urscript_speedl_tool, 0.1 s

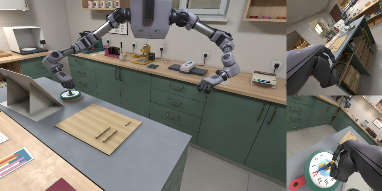R -526 496 1044, 0 100 0, 95 0 -32, 1, tips 15 34 108, 22 56 110, 5 44 67, -12 41 59, -27 39 54. L 377 430 886, -32 94 -9, 91 34 26, 10, tips 15 -29 108, 22 -64 109, 5 -44 74, -11 -40 66, -27 -38 59. Base. Camera 1453, 1 46 89, 100 -2 0

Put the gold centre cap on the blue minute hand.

speedl(in_tool([0.000, 0.001, 0.008, 0.00, 0.00, 0.00]), a=5) # right
rq_move(254) # right
set_thumb([0.000, 0.000, 0.000]) # right
set_index([0.000, 0.000, 0.000]) # right
set_middle([0.000, 0.000, 0.000]) # right
set_ring([0.001, 0.000, 0.009]) # right
set_little([0.000, 0.000, 0.000]) # right
speedl(in_tool([0.000, 0.000, 0.000, 0.00, 0.00, 0.00]), a=5) # left
rq_move(229) # left
set_thumb([0.000, 0.000, 0.000]) # left
set_index([0.000, 0.000, 0.000]) # left
set_middle([0.000, 0.000, 0.000]) # left
set_ring([0.000, 0.000, 0.000]) # left
set_little([0.000, 0.000, 0.000]) # left
set_base([0.000, 0.000, 0.00])
